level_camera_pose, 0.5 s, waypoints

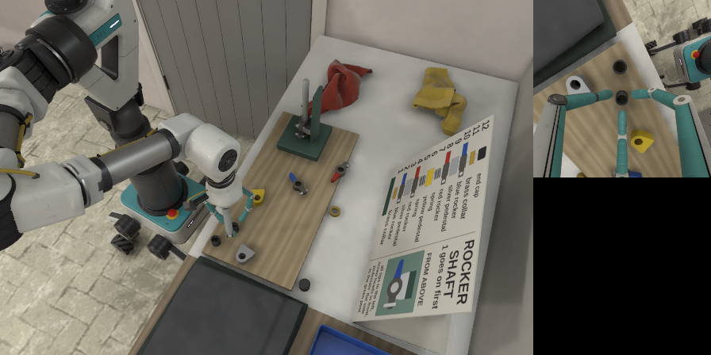R -129 893 467, 0 100 0, -9 0 100, 34, tips 0 -24 200, 20 12 199, -20 12 200. Camera 937, -4 83 56, 100 5 0
R468723367500600500491500600034t500500500i500500500m500500500

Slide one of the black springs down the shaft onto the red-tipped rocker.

R468727367500600500491500600034
